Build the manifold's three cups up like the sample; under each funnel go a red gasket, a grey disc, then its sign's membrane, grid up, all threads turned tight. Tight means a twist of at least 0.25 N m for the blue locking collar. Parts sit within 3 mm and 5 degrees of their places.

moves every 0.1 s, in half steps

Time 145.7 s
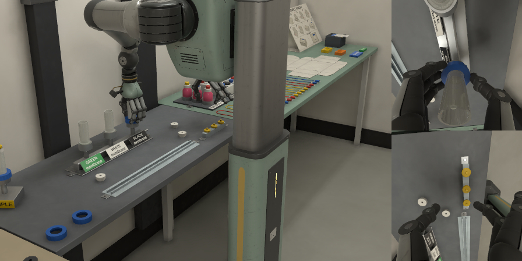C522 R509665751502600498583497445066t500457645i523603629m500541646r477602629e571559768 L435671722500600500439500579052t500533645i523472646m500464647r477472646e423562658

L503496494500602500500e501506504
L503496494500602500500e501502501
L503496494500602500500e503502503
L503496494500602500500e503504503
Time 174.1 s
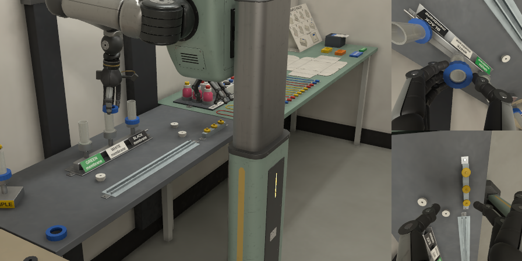C522 R509665751502600498583497445066t500457645i523603629m500541646r477602629e570558768 L419651695491600500502501400051t500537645i523476646m500469647r477477646e401548634

L493508496500500500500
L494506497
L494506497
L494506497
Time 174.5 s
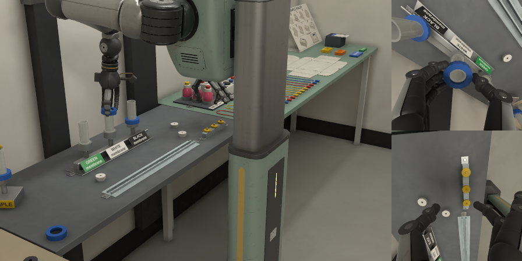C522 R509665751502600498583497445066t500457645i523603629m500541646r477602629e570558768 L417653695491600500502500400051t500537645i523476646m500469647r477477646e401549633

L493506496499500499500
L494506497499500496500
L497506497502500493500
L500506497502500490500
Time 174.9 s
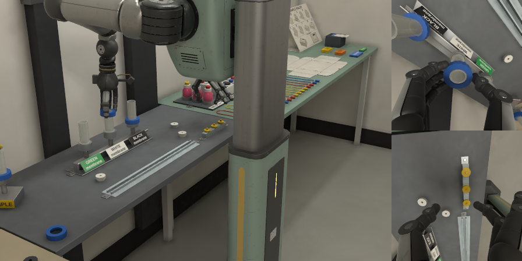C522 R509665751502600498583497445066t500457645i523603629m500541646r477602629e570558768 L416654695495600500502500400051t500537645i523476646m500469647r477477646e400550632

L503506497500500489500
L503506497500500492500
L503502497501500496500
hold
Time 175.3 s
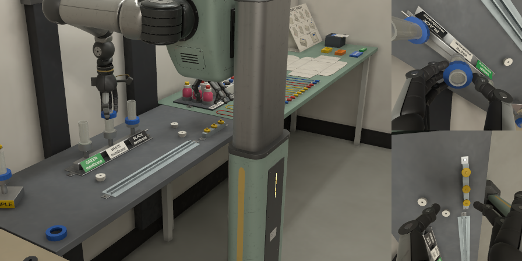C522 R509665751502600498583497445066t500457645i523603629m500541646r477602629e571558768 L417656695500600500502500400051t500537645i523476646m500469647r477477646e399552631

hold
L500498497
L500504497
L500516497
L501532496
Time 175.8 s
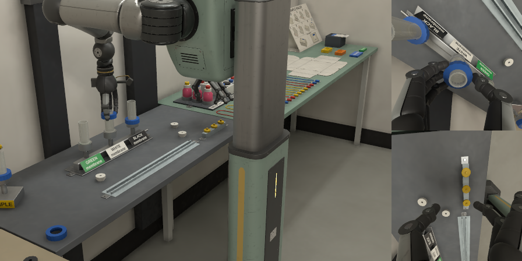C522 R509665751502600498583498445066t500457645i523603629m500541646r477602629e571558768 L417657695500600500502500400051t500537645i523476646m500469647r477477646e399553631

L501546496e505526511
L500550497e508526511
L500544497
L503534497
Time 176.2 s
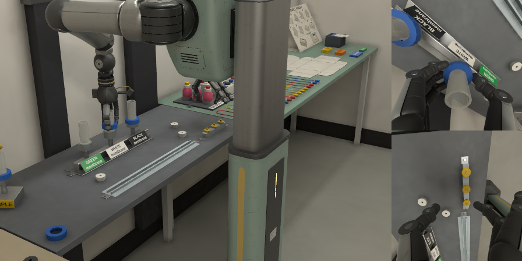C522 R509665751502600498583498445066t500457645i523603629m500541646r477602629e571558768 L417668695500600500502500400051t500537645i523476646m500469647r477477646e400559633

L500522497
L500510497500510500500
L501502496500534500500
L501502496500562500500
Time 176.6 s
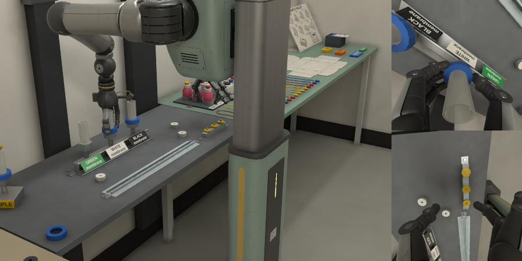C522 R510665751502600498583498445066t500457645i523603629m500541646r477602629e571558768 L417671695500600501491501400051t500537645i523477646m500469647r477477646e401560634

L501502496499588501500e511474520
L501502496499604501500
L501502496499608501500
L500500494499610501500e515466521
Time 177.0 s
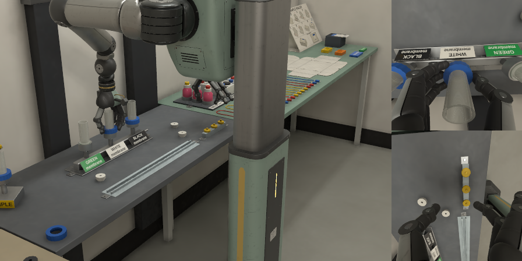C522 R510665751502600498583497445066t500457645i523603629m500541646r477602629e570558768 L417671695500600501427501432051t500537645i523477646m500469647r477478646e402554636

Re499504501 L500502494499612501500e511480517
L500502494499612501500e503496506
Re499506499 L499500493499608501500e503506503
L497502494499608501500e503506503
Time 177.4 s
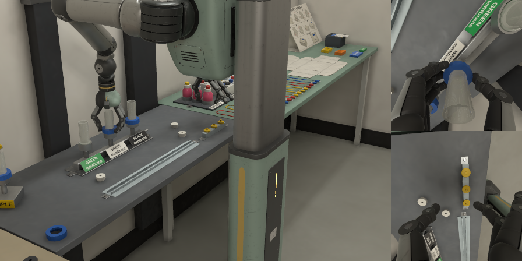C522 R509665751502600499583498445066t500457645i523603629m500541646r477602629e570558768 L418671694501600501400501508051t500537645i523477646m500469647r477478646e403552638

L497500494499610501500e503504503
L497500494500610503500e503498506
Re494492503 L496502496500608503500e503498506
L496502496500608503500e501508501
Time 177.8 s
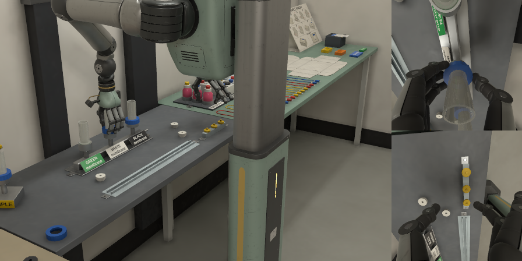C522 R509664751502600499584498445066t500457645i523603629m500541646r477602629e570558768 L418671694501600500439500579051t500537645i523477646m500469647r477477646e404551638

L497500497501610501500e503500503
L496500499500608500500e501498501
Re496498501 L496500499501608501500e500506500
L496498499501610501500e500502500
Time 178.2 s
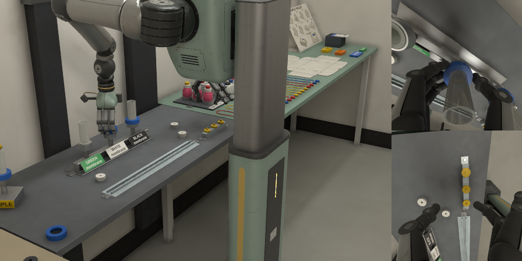C522 R510665751502600498583497445066t500457645i523603629m500541646r477602629e571559768 L417671694501600500517500598051t500537645i523477646m500469647r477478646e403551638

L497498500501608501500e503494503
Re496498501 L497496500501610501500e501500501
L497494500500608500500e497506497
L499494501500608500500e501496501
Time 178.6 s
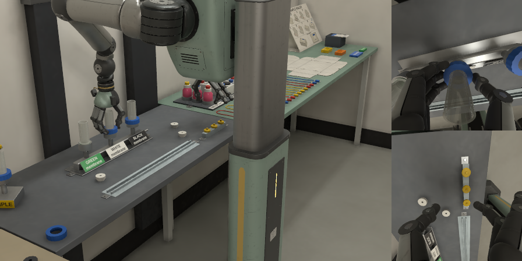C522 R509665751502600498583498445066t500457645i523603629m500541646r477602629e571559768 L417671694500600499584500554051t500538645i523477646m500469647r477478646e404551638

L499492501501608501500
L500492500501600501500
L500490500500584500500
L500490500500560500500
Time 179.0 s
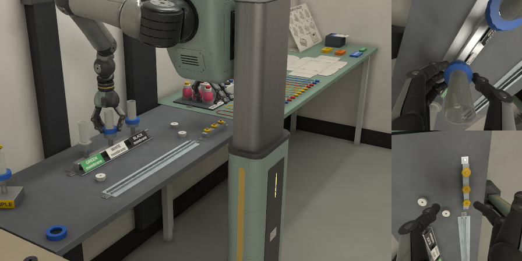C522 R509665751502600498583498445066t500457645i523603629m500541646r477602629e571560768 L417671694500600500599500484051t500538645i523477646m500469647r477478646e406547641

L500490500501530499500
L499490499501508499500
hold
hold
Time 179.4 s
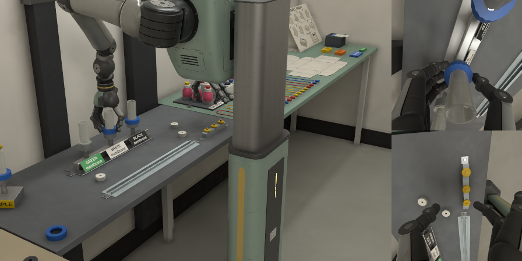C522 R509665751502600498583497445066t500457645i523603629m500541646r477602629e571560768 L416671694500600500595500470051t500538645i523477646m500469647r477478646e407545641

L503494497500498500500t500486498i500504499m500512497r500504499
L506498497t500498500i500501500m500502500r500501500
L506498497500498500500t500501500i500499500m500499500r500499500
hold
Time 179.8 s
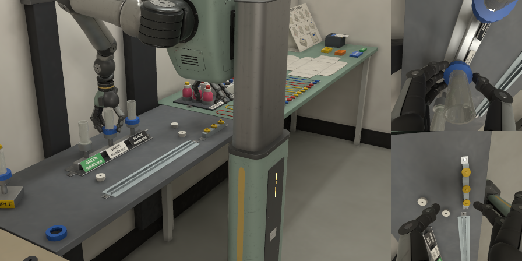C522 R509665751502600498583497445066t500457645i523603629m500541646r477602629e571559768 L417671694500600500596500471055t500540645i523476647m500467647r477476646e407546641

L504498496t500501500i500499500m500500499r500499500
Lt500501500m500500499
Lt500504500i500496500m500497500r500497500
L501498496500496500500t500507500i500488500m500492500r500488500
L501498496500478500500i500481499m500491499r500482499
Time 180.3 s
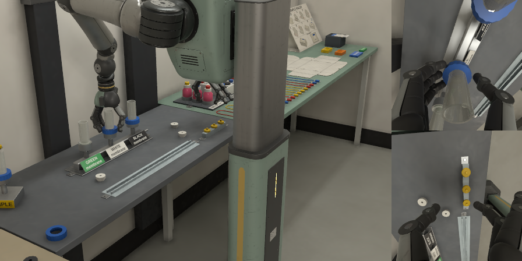C522 R509665751502600498583497445066t500457645i523603629m500541646r477602629e571560768 L417671694500600500597500475064t500543645i523469647m500462647r477469647e407546641

L500500497500454500500i500485500m500494500r500484500
L500500497500424500500t500501500i500493500m500498500r500492500
L500500497501404501500t500499499i500499500m500501500r500499500
L500500497501394501500t500498500i500501500r500501500
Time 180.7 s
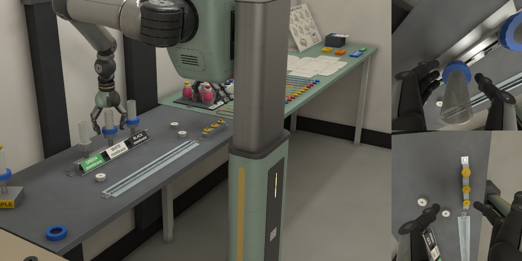C522 R509665751502600498583497445066t500457645i523603629m500541646r477602629e571560768 L417671694500600500594500535069t500545645i523458647m500458647r477458646e404551639

L500498497501394499500t500497500
L501498496501394499500
L501500496500394500500
L501500499500394500500
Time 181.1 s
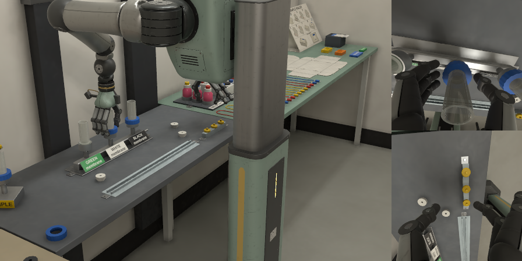C522 R509665751502600498583497445066t500457645i523603629m500541646r477602629e571560768 L417671694500600500539500592067t500543645i523459647m500459646r477459646e401558634

L501498499500394500500e496528490
L501498496500394500500
L501500496500394500500
L503500497500394500500
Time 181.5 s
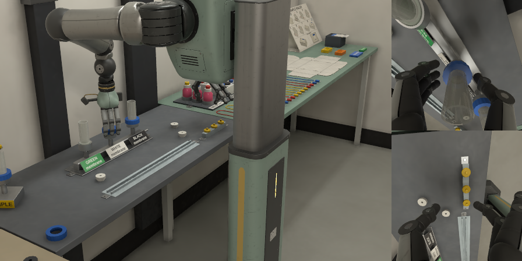C522 R509665751502600498583497445066t500457645i523603629m500541646r477602629e571560768 L417671694500600500460500592067t500543645i523459647m500459646r477459646e400565631

L501498499501394501500
L500498497501394501500e500524494
L500500497500394500500
L501498499500392500500e503514500
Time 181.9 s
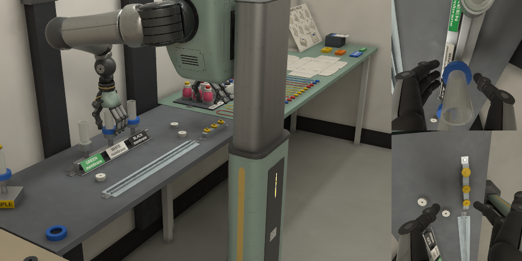C522 R509665751502600498583497445066t500457645i523603629m500541646r477602629e571560768 L417671694500600500406500534067t500543645i523459647m500459646r477459646e399571629

L503498497500392500500e503506503
L500498497500394500500e501500501
L500500497500394500500e503504503
L500498497501392501500e501500501
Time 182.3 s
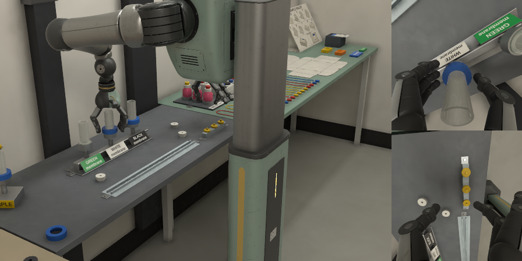C522 R509665751502600498583497445066t500457645i523603629m500541646r477602629e571560768 L417671694500600500411500454067t500543645i523459647m500459646r477459646e400572629

L501498499501394501500e501500501
L500498497501394499500e500496503
L501498496501394499500e500502500
L500498497500394500500e501500501
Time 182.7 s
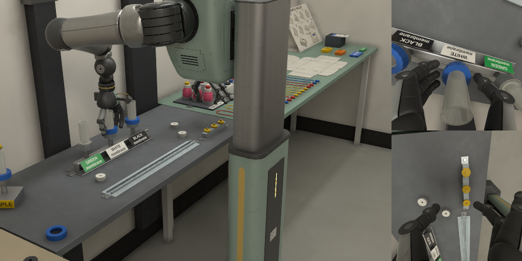C522 R509665751502600498583498445066t500457645i523603629m500541646r477602629e571560768 L417671694500600500472500404067t500543645i523459647m500459646r477459646e399572629

L500500497500396500500e503502503
L501498499501412501500
L501498499501434501500e501494504
L501500496500462500500
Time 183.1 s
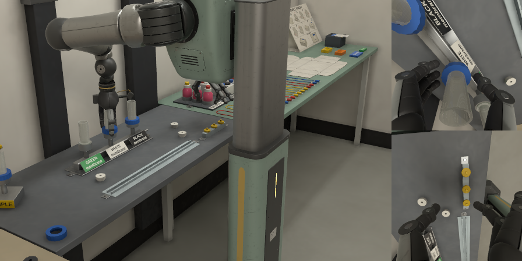C522 R509665751502600498583497445066t500457645i523603629m500541646r477602629e571559768 L417671694500600500530500405067t500543645i523459647m500459646r477459646e399572629

hold
hold
hold
Lt500497500i500504500m500504500r500504500
L500498497500502500500t500493500i500507500m500507500r500507500
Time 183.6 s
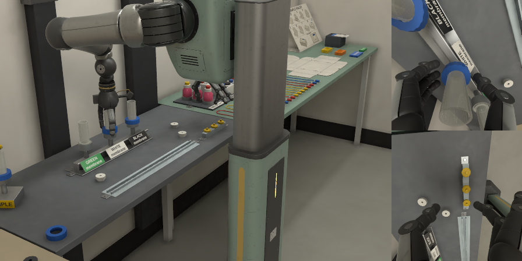C522 R509665751502600498583497445066t500457645i523603629m500541646r477602629e571560768 L417671694500600500532500405064t500542645i523460647m500460646r477460646e399571630

Lt500490500i500510500m500510500r500510500
Lt500488500i500511500m500511500r500511500
Lt500499499i500499500m500501500r500499500
L501500496501506499500t500493498i500501499m500505499r500501499
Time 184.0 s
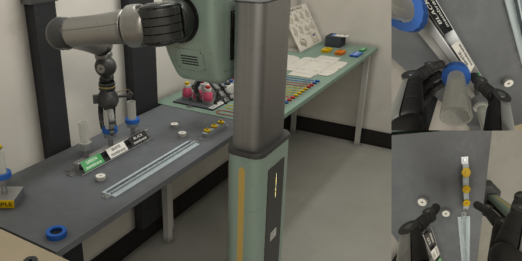C522 R509665751502600498583497445066t500457645i523603629m500541646r477602629e571560768 L417671694500600500531500405055t500536645i523468647m500463647r477468647e400571630

L500500497501526499500t500485496i500504499m500509498r500503499
L500498497500552500500t500481495i500508498m500512498r500507498e503484509
L500498497500578500500t500479494i500510498m500516497r500510498
L500498500500596500500t500479495i500509499m500519497r500510499
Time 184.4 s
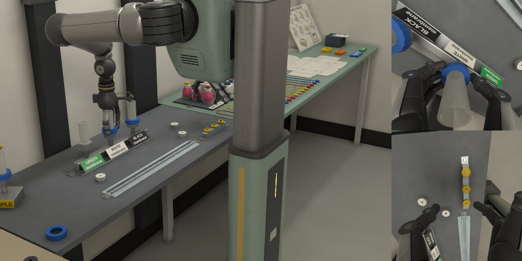C522 R509665751502600498583497445066t500457645i523603629m500541646r477602629e571559768 L417671694500600500485500401052t500533644i523472645m500463646r477471645e399569630

L500496500500604500500e505466517
L500496500500604500500i500506499
L500498500500604500500t500478494
L500498500500604500500
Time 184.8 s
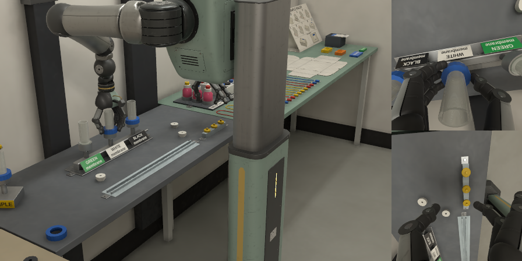C522 R509665751502600498583498445066t500457645i523603629m500541646r477602629e571560768 L417671694500600500419500441052t500534645i523473646m500464647r477472646e400562633

L500496500501604501500e510464519
L500498500500604500500
L500498500500606500500
L501496499500604500500
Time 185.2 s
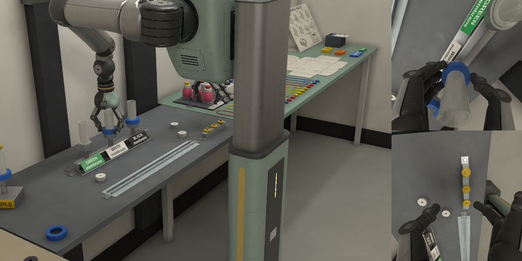C522 R509665751502600498583497445066t500457645i523603629m500541646r477602629e571560768 L417672694501600500401501516052t500534645i523473646m500464647r477472646e402555636

L501496499501604501500
L501496499501606501500e511484514
Re496500501 L501496499499604501500e503500506
L503498497499604501500e500508500
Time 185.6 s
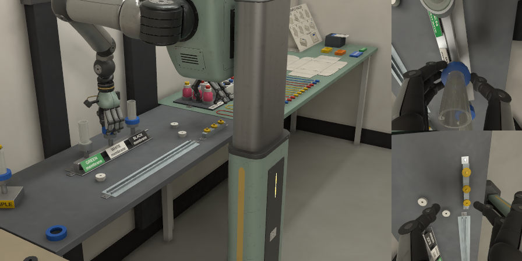C522 R510665751502600498583497445066t500457645i523603629m500541646r477602629e571559768 L417672695500600500443500582052t500534645i523473646m500464647r477472646e404551638

Re499504501 L503496497500604500500e501500501
L503496497500602500500e501498501
L501498496501604501500e499506499
L501496496501604501500e500500500
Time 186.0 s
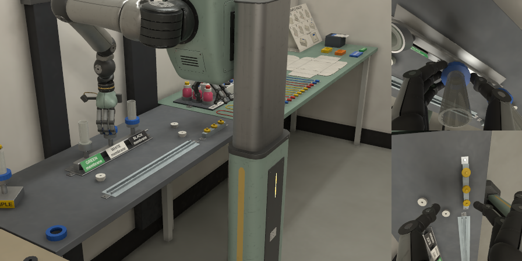C522 R509665751502600498583498445066t500457645i523603629m500541646r477602629e572560768 L417672695500600500519500598052t500534645i523473646m500464647r477472646e404552638

L501498496499604501500e504500507
L501496496499604501500e503496506
Re496502501 L500496494500602500500e501498501
L500498494500604500500e500502500
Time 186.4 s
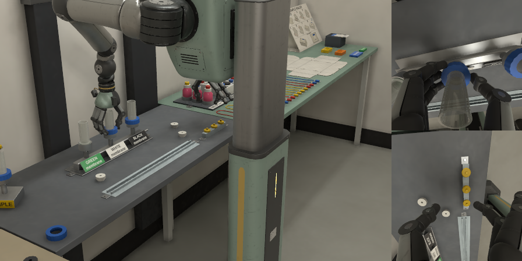C522 R510665751502600498583497445066t500457645i523603629m500541646r477602629e571559768 L417672695500600500583500556052t500534645i523473646m500464647r477472646e404551639

L500496494500604500500e503496503
L499496496500600500500
L497496494500588500500
L497496494501566501500
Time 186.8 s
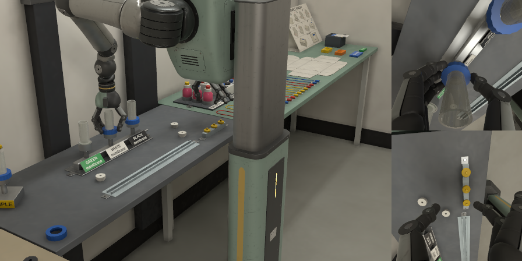C522 R510665751502600498583498445066t500457645i523603629m500541646r477602629e571560768 L418672695501600500599499489052t500534645i523473646m500464647r477472646e406548640

L496496496501538501500
hold
hold
L497494497500496500500t500484496i500504499m500513498r500506498
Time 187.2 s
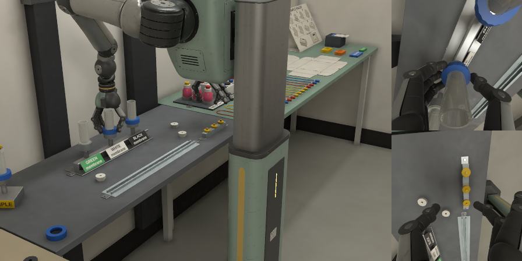C522 R509665751502600498583497445066t500457645i523603629m500541646r477602629e571559768 L418672695500600500598500479052t500534645i523473646m500464647r477472646e407547641

Lt500494499i500501500m500505500r500502500
Lt500501500i500499500m500499500r500499500
hold
Li500499500m500499500r500499500
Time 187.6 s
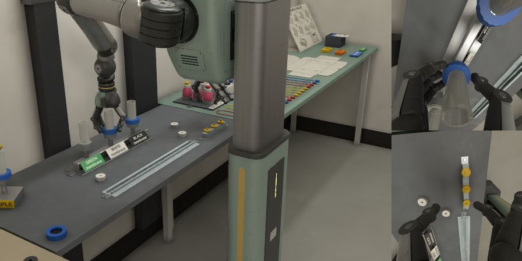C522 R509665751502600498583497445066t500457645i523603629m500541646r477602629e571559768 L417671694500600500598500480056t500537645i523472646m500463647r477471646e407547641

Lt500500499i500498500m500499500r500499500
Lt500502500i500497500m500497500r500497500
L500498497500496500500t500506500i500491500m500494500r500491500
L500498497500476500500t500508500i500489501m500494500r500489500
L501500496500454500500t500506500
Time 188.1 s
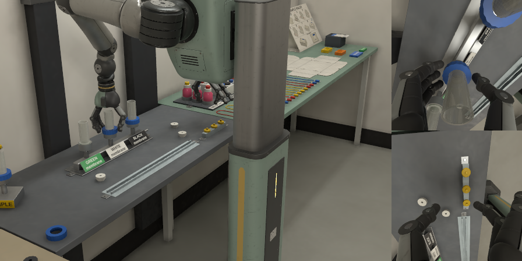C522 R509665751502600498583497445066t500457645i523603629m500541646r477602629e571559768 L417671694500600500599500484063t500540645i523467646m500459647r477466646e406547641

L501500496500426500500t500502500i500494500m500499499
L501498499500406500500i500497500m500501499
L501498499501398499500t500499500m500502500
L501500496501396501500
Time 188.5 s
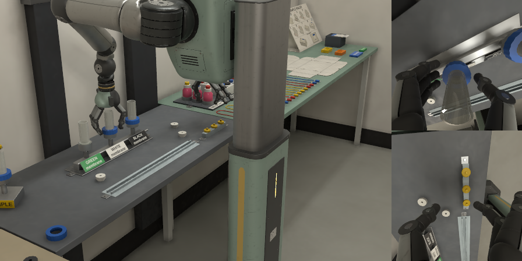C522 R509665751502600498583497445066t500457645i523603629m500541646r477602629e571560768 L417671695501600500586499552068t500544645i523459647m500458646r477459646e403553637

L501500496500398500500m500501500
L503498497500398500500
L501498499500394500500
L501500499500396500500e497526491
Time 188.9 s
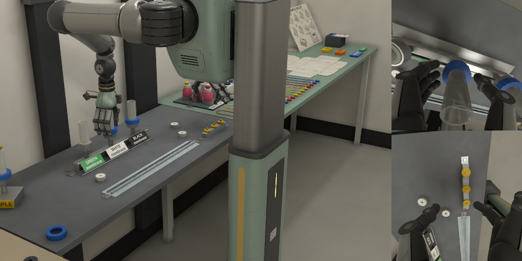C522 R509665751502600498583497445066t500457645i523603629m500541646r477602629e571560768 L417671695500600500523500597067t500543645i523459647m500459647r477459646e401561634

L501500496500396500500
L500498497501396501500
L503500497501396501500
L501500499500394500500
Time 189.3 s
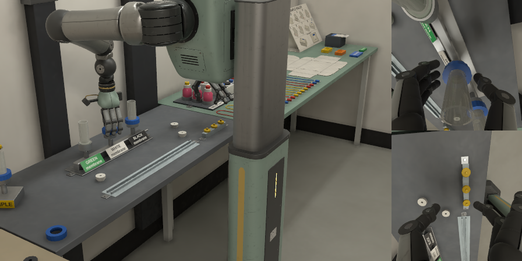C522 R509665751502600498583497445066t500457645i523603629m500541646r477602629e571559768 L417671694500600500446500584067t500543645i523459647m500459647r477459646e400567631

L500498497500396500500
L501498496500398500500
L501500496500394500500e501510499
L500500497501394501500e501502501
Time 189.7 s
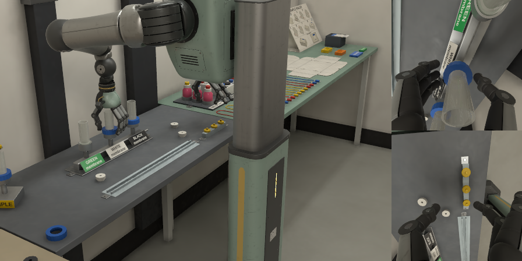C522 R509665751502600498583497445066t500457645i523603629m500541646r477602629e571559768 L417671694500600500402500521067t500543645i523459647m500459647r477459646e400572629

L501498499501396501500e501496504
L503498497501394499500e500500500
L501496499501396499500e500498500
L500498497500396500500e501500501
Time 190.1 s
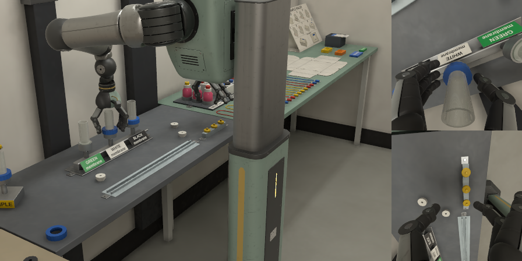C522 R509665751502600498583498445066t500457645i523603629m500541646r477602629e571559768 L417671694500600500417500445067t500543645i523459647m500459647r477459646e399572629

L500498497500394500500e503500506
L500498497500396500500e501500501
L500498497501396501500e501502501
L500500497501398501500e501504501
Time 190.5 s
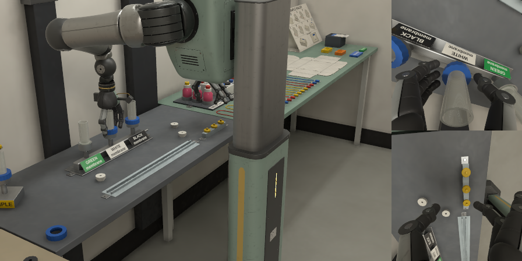C522 R509665751502600498583497445066t500457645i523603629m500541646r477602629e571559768 L417671694500600500482500402067t500543645i523459647m500459647r477459646e399572629

L501498499500412500500e503504503
L501498499501434499500e501496504
L500498497500464500500
L500498497500488500500
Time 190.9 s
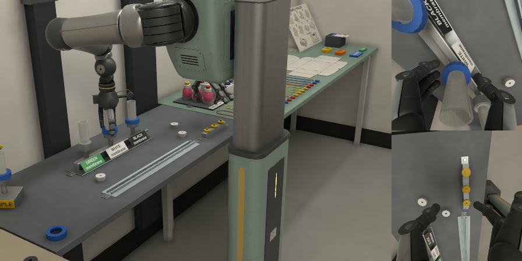C522 R509665751502600498583497445066t500457645i523603629m500541646r477602629e571559768 L417671694500600500531500405067t500543645i523459647m500459647r477459646e400572630

hold
hold
L500498497500502500500t500498500i500502500m500502500r500502500
Lt500495500i500505500m500505500r500505500
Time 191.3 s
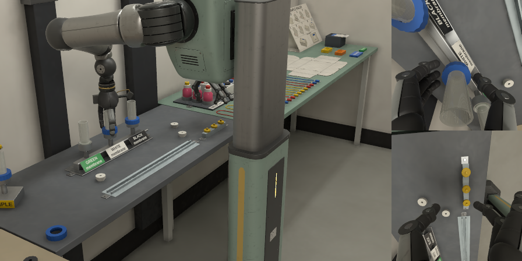C522 R509665751502600498583497445066t500457645i523603629m500541646r477602629e571559768 L417671694500600500532500405065t500543645i523460647m500460647r477460646e400572630

L500498497500502500500t500491500i500509500m500509500r500509500
Lt500489500i500511500m500511500r500511500
Lt500499500i500501500m500501500r500501500
L500498497500504500500t500496499i500500499m500502500r500500499
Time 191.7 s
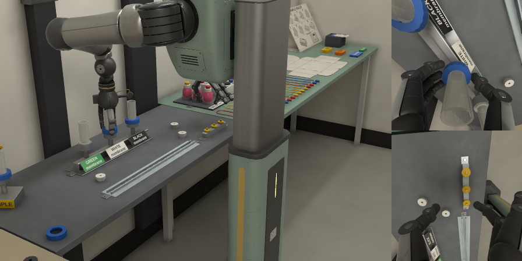C522 R509665751502600498583497445066t500457645i523603629m500541646r477602629e571559768 L417671695500600500531500405055t500537645i523467647m500464647r477467647e400572630

L500498497501526501500t500488497i500503499m500507499r500503499e501488507
L501500499501552501500t500479495i500509498m500512498r500509498
L501498499500578500500t500481495r500508499
L501498501500596500500t500478495i500509499m500516497r500509499
